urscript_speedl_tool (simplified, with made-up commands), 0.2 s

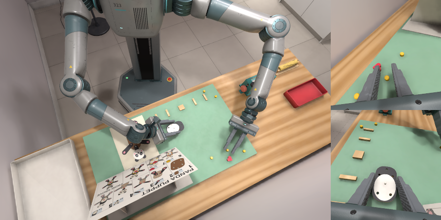R 61 967 314, 69 65 32, 42 0 -91, 56. L 331 952 195, -38 60 -70, -88 0 48, 30. Base. Camera 1005, 1 92 39, 100 -1 0

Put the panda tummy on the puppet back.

right: speedl(in_tool([0.047, -0.004, -0.077, -0.14, -0.04, 0.10]), a=5)
right: rq_move(164)
left: speedl(in_tool([0.000, 0.000, 0.000, 0.00, 0.00, 0.00]), a=5)
left: rq_move(196)
set_base([0.000, 0.000, 0.00])
